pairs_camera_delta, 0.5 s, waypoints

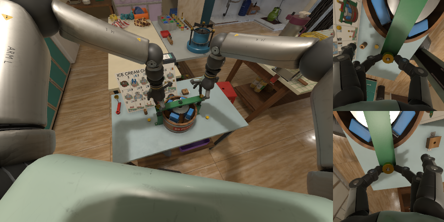R 221 -97 691, 0 56 83, -18 -82 55, 26, tips 0 -24 145, 23 79 145, 0 20 146, -23 78 145. L -46 -32 646, 1 56 83, 56 68 -47, 27, tips 0 23 144, 23 -78 145, 0 -21 147, -23 -79 144. Base. Camera 736, 0 -56 -83

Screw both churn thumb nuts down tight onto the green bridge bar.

R: position x=-1 y=+0 z=-1 rotation rx=+0.2 ry=-30.8 rz=-46.3 grip=+7 thumb thumb_x=+0 thumb_y=-4 thumb_z=+0 index index_x=+0 index_y=+21 index_z=-13 middle middle_x=+0 middle_y=+4 middle_z=+0 ring ring_x=+0 ring_y=+22 ring_z=-14 | L: position x=+0 y=+1 z=-1 rotation rx=-0.3 ry=-27.7 rz=-40.9 grip=+6 thumb thumb_x=+0 thumb_y=+3 thumb_z=+0 index index_x=+0 index_y=-14 index_z=-7 middle middle_x=+0 middle_y=-3 middle_z=-1 ring ring_x=+0 ring_y=-13 ring_z=-8 | base forward=+0 left=+0 turn_left=+0.0
